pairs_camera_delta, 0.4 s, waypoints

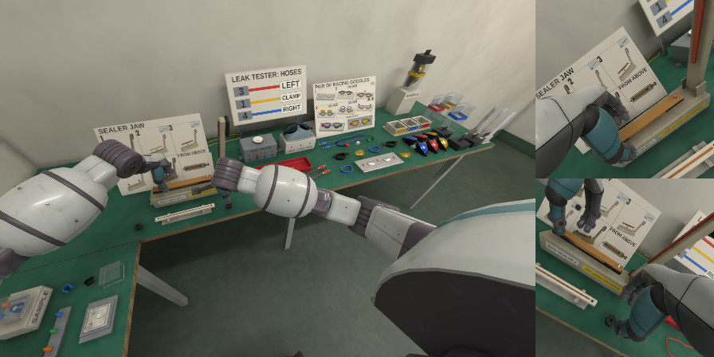R -168 62 773, -1 67 74, -31 -71 64, 42, tips 22 27 153, 34 90 155, 9 89 154. L -401 10 759, 1 67 74, 21 72 -66, 52, tips 21 -22 154, 33 -95 155, 9 -95 155. Base. Camera 707, 0 -67 -74

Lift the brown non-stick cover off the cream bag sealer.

R: rotation rx=-0.1 ry=-0.1 rz=+0.0 grip=+1 thumb thumb_x=+0 thumb_y=+0 thumb_z=+0 index index_x=+0 index_y=+1 index_z=+0 middle middle_x=+0 middle_y=+0 middle_z=+0 | L: position x=+36 y=-21 z=+35 rotation rx=+0.3 ry=-4.2 rz=-3.9 grip=+1 thumb thumb_x=+0 thumb_y=+0 thumb_z=+0 index index_x=+0 index_y=+0 index_z=+0 middle middle_x=+0 middle_y=+0 middle_z=+0 | base forward=+0 left=+0 turn_left=+0.0
